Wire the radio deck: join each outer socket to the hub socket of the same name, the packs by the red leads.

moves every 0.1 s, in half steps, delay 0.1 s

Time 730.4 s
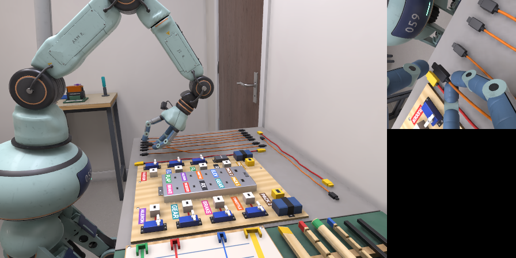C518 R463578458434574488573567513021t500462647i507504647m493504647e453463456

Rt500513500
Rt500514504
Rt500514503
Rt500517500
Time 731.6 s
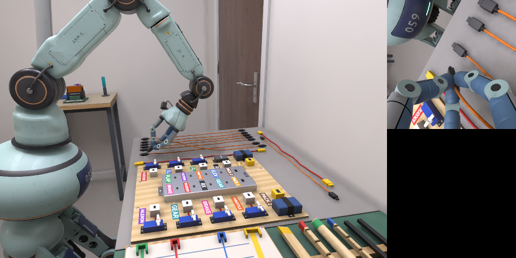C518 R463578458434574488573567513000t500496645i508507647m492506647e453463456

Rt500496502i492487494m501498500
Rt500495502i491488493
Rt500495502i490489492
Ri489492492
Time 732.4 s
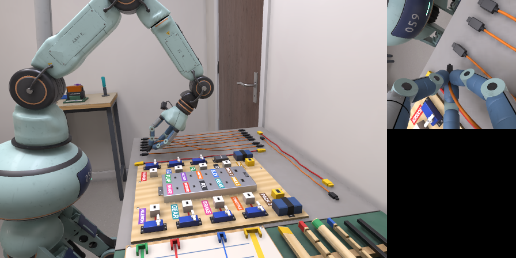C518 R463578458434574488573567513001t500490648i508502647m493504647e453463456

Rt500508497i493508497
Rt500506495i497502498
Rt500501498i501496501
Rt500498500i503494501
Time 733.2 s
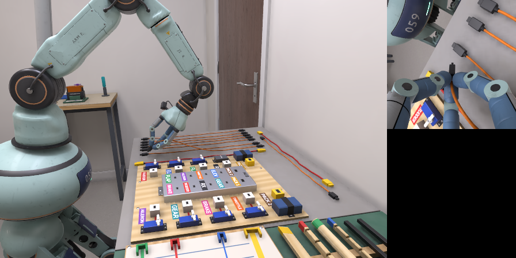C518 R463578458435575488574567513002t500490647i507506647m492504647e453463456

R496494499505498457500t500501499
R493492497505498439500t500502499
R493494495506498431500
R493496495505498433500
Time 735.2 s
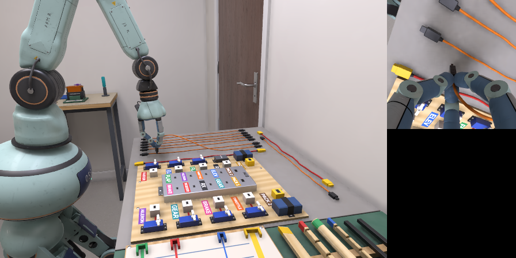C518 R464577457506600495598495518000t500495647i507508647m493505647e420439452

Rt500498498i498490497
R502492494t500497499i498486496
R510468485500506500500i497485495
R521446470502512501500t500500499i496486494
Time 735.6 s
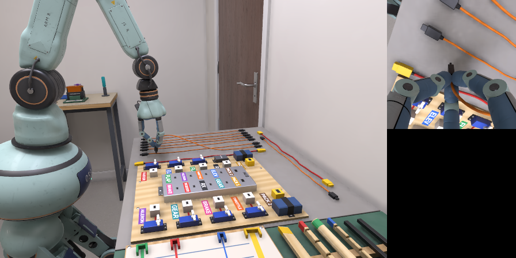C518 R465576457506600495598495517002t500491647i508503647m492504647e419438451

R534436449504522501500t500503499i495489495
R545444430504530501500t500505498i493498497
R553468418503534503500t500508497i494506500
R557490411504536506500t500504498i497508501
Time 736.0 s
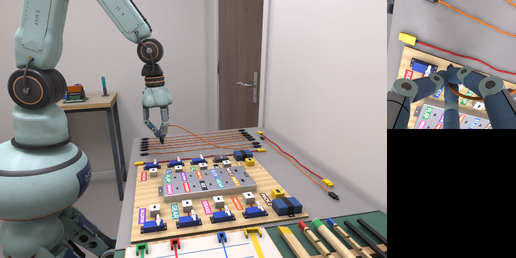C518 R473563445504600498600496499002t500490647i509497646m493504647e412436447

R557512411503536503500t500502499
R553528418501532503500i498503500
R537540440501524503500
R522540466500514500500
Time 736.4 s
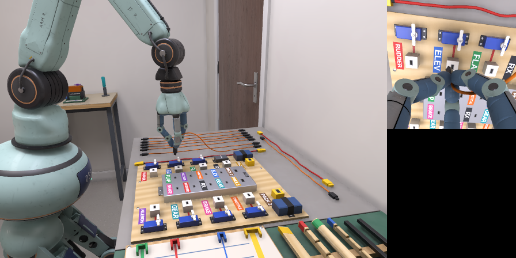C518 R484566427500600500597500474001t500492647i508503647m493505647e424440441

R510524487498508499500
R501508496
R500500500500500500500
hold
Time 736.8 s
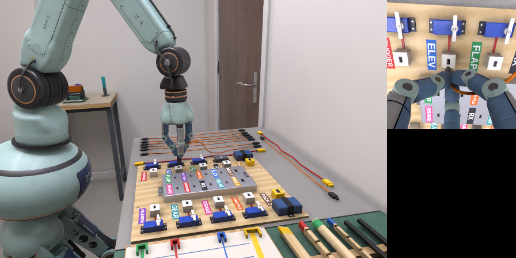C518 R486571424500600500595500470001t500492647i508503647m493505647e431444439

hold
hold
R502500501500518500500
R506500500500540500500
R508502501500554500500
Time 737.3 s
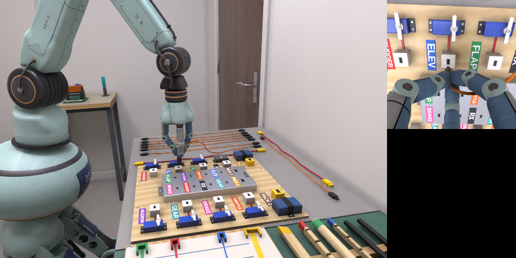C518 R487571424500600500594500465001t500492647i508503647m493505647e431444439

R508502501500562500500
R508500501500566500500
R509500499500566500500
R507500499500552500500
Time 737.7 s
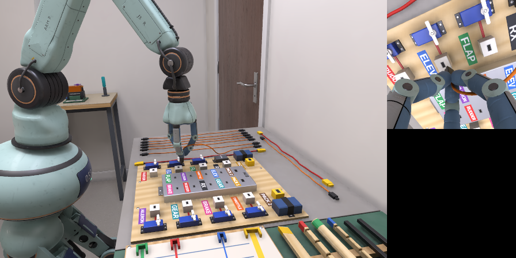C518 R488571424500600500569500427001t500492647i508503647m493505647e432445439

R504500500500540500500
R502500501500522500500
hold
hold
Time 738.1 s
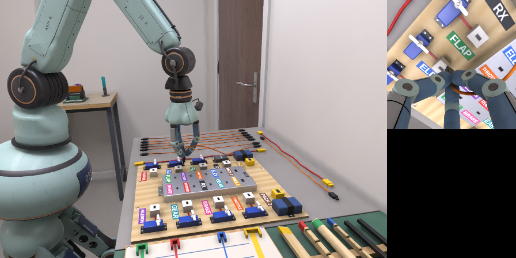C518 R489571424500600500544500410001t500492647i508503647m493505647e433445439

hold
hold
hold
hold
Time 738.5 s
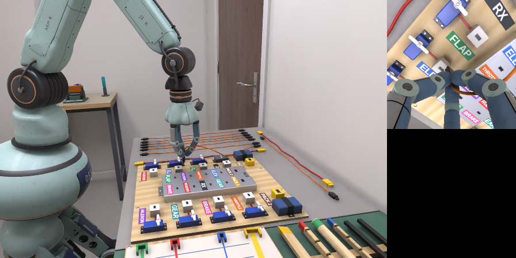C518 R489571424500600500544500410001t500492647i508503647m493505647e433445439

hold
hold
R498502499
R487506501
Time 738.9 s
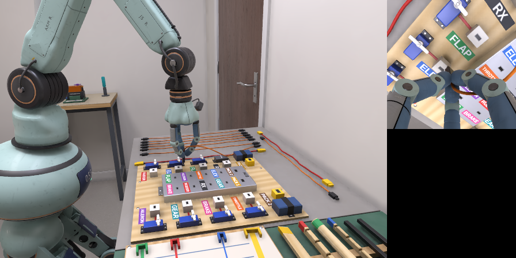C518 R489571424500600500544500410001t500492647i508503647m493505647e433445439

R477510504
R482510501
R492508499
R497508497
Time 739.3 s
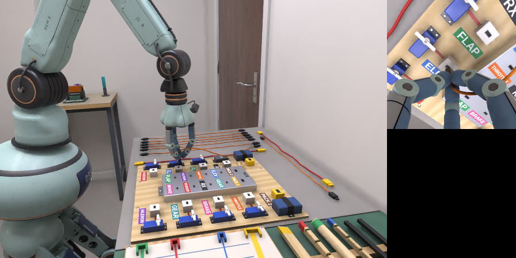C518 R486573424500600500544500410001t500492647i508503647m493505647e432445439

R497508497
R496508499
R496508499
hold
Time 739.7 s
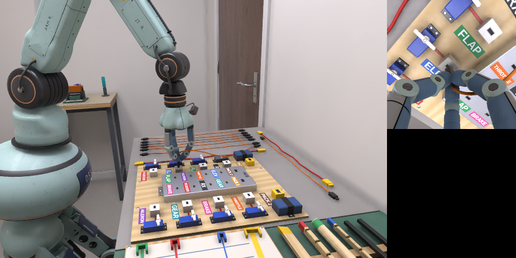C518 R485574423500600500544500410001t500492647i508503647m493505647e432445438

hold
hold
hold
R501504503
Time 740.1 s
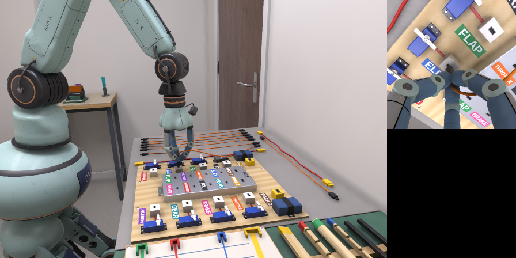C518 R485574423500600500544500410001t500492647i508503647m493505647e432445438

R500504506500498500500
R499506508500496500500
R497506507500494500500
R498506506500480500500m500497499
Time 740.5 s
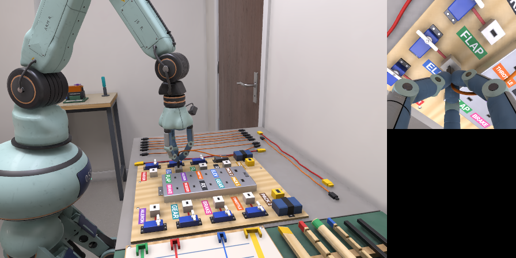C518 R485574424500600500545500411001t500492647i508503647m493505647e432445438

R499506502500470500500m501496499
R500508500500492500500m501495498
R501510498500526500500m502494498
R503510499500544500500
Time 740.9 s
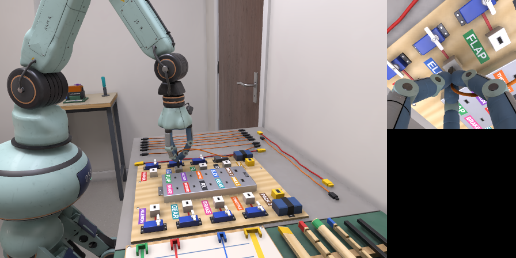C518 R484575425500600500555500416001t500492647i508504647m492505647e432445439

R503510499500542500500i498501499m503494499
R502514501500512500500
R501518503500482500500i497502498m504494499
R501520503500476500500t500501500i496501498
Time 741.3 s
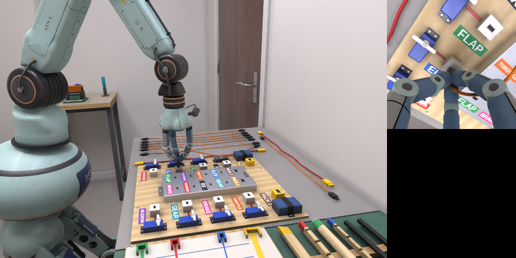C518 R485575424500600500535500406001t500492647i508504647m493504647e433445439

R501520503500486500500i498500499
R501524503502494501500
R501526503i501498501m500501500
R501524503i501497501m500503500
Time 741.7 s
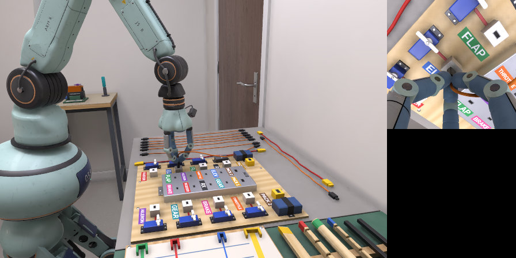C518 R485576424500600500545499411000t500491647i506505646m493503646e433446438

R501518503t500502499i502496502m501504501
R499506502t500503499m501504501
R500496500i503494502m502505502
R500486500t500504499i504493502m503504502
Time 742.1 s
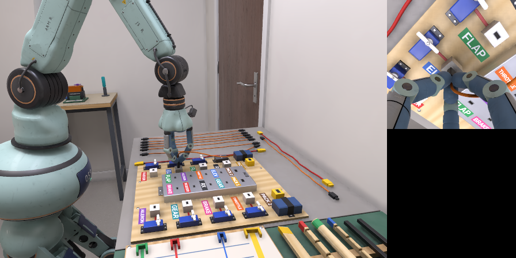C518 R485576425500600500545500411001t500491647i506505647m492504646e433446439

R500478500t500503499i502495500m502500501
R500476500t500501499i498501498m500497499
R502480501t500500499i497503497m499496498
R502488501i497503498
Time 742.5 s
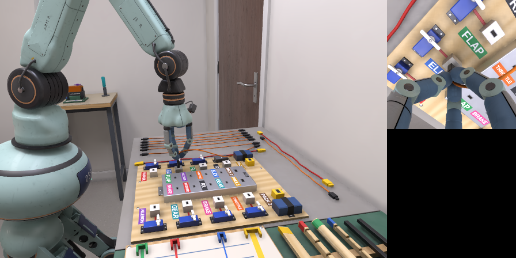C518 R485572425500600500546500411002t500493647i510501649m494507648e430444439

hold
hold
hold
Rt500494500i509507499m496501499
hold
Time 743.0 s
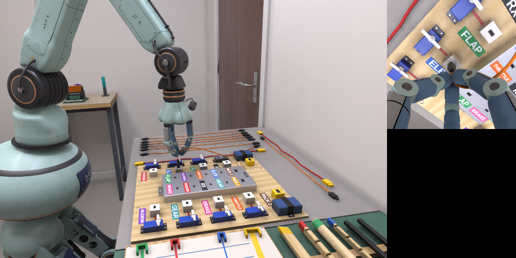C518 R485571425500600500546500411003t500492646i510504648m492505647e430443439

Ri509507499
Ri511507500
Ri512508500
Ri513508500
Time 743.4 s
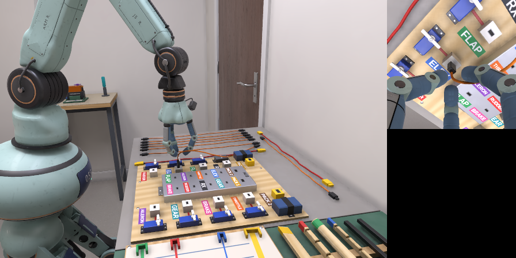C518 R485571425500600500546500411018t500486646i521512646m489506646e430443439

hold
hold
hold
hold
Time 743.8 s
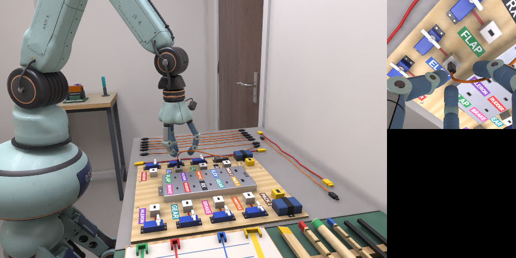C518 R485571425500600500546500411026t500486646i532518646m488506646e430443439

R500472500
R506442502500498500500
R527434518500490500500
R555440535500482500500
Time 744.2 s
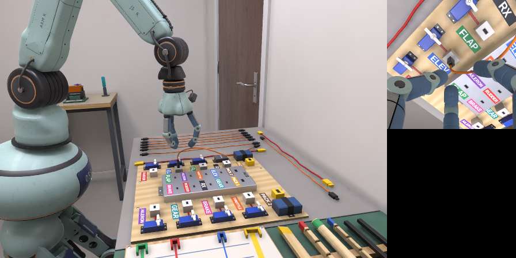C518 R486562425500600500547500412027t500486646i532519646m488506646e426441440

R574460547500476500500
R584480553501474498500
R591492558501472498500
R589500557501472498500
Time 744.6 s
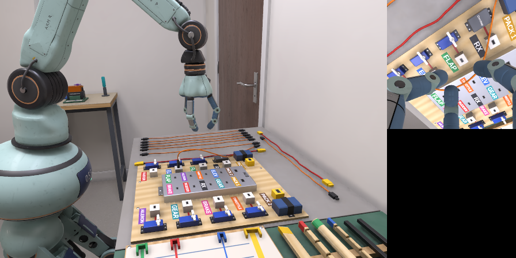C518 R502555436501600500562500422027t500486646i532519646m488506646e429443443

R587510557501472498500
R587516557501472498500
R586522558503472499500
R585528556503472499500
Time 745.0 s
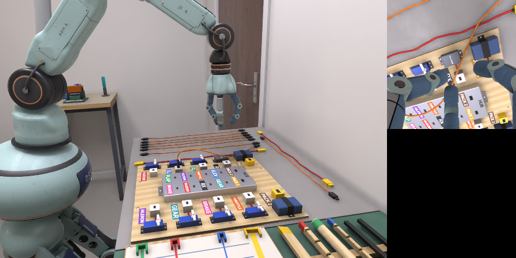C518 R521557449501600500577500437027t500486646i532519646m488506646e443452447

R584534553501474496500
R580540552501474496500
R577550550501474496500
R572558546501478498500
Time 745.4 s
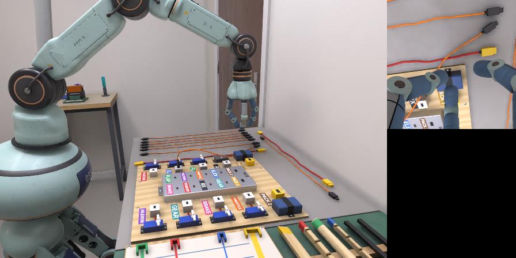C518 R539564461501600502589500454027t500486646i532519646m488506646e457467452

R555558535501484498500
R533552520499490497500
R513530510
R503512503501498498500
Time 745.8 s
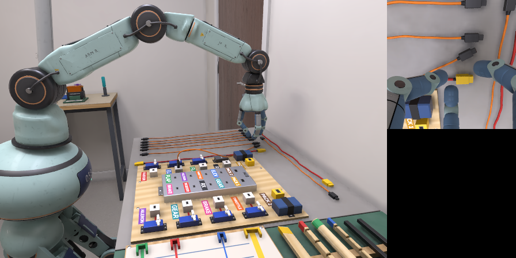C518 R549576468501600501593499464027t500486646i532519646m488506646e467484456

hold
hold
R503518503499504502500
R506534507497506503500
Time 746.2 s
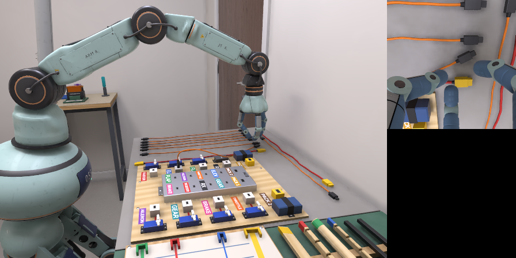C518 R550577468502600502593499464027t500486646i532519646m488506646e467485456

R506538507497506503500
R504532506
R501528503
R500520500
